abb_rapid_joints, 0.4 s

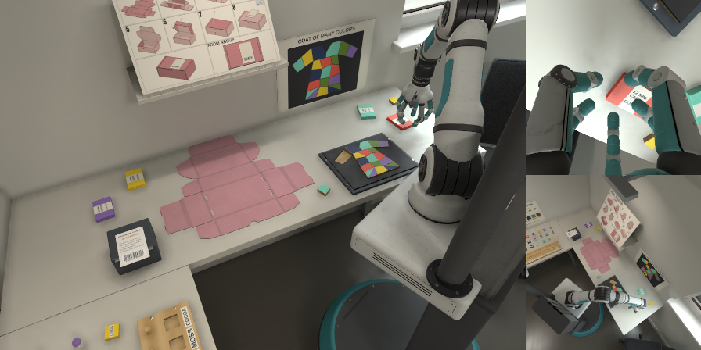R joints 56 35 99 0 47 -19, 372 -459 853, 0 0 -100, 80 -60 0, 54, tips 0 -35 147, 34 -11 147, 21 28 146, -21 28 146, -33 -11 147. Torso joints 619. Base. Camera -120 726 1688, 55 -48 -68, -69 -72 -6
MoveAbsJ [55.9,34.5,98.8,0.2,46.6,-19.1], vmax, fine, tool0;
g_MoveTo 54.0;
Set_thumb [0.0,-35.3,146.6];
Set_index [34.0,-10.6,146.7];
Set_middle [20.7,28.2,146.3];
Set_ring [-20.6,28.1,146.3];
Set_little [-33.4,-11.0,146.9];
Set_torso [618.6];
Set_base [0.0,0.0,0.0];

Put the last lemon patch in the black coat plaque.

MoveAbsJ [55.8,34.4,98.9,0.2,46.5,-19.0], vmax, fine, tool0;
Set_thumb [0.0,-35.7,146.6];
Set_index [33.7,-11.3,146.7];
Set_middle [20.8,28.3,146.3];
Set_ring [-20.2,27.4,146.3];
Set_little [-33.8,-11.1,146.9];
Set_base [-23.1,-87.9,0.2];
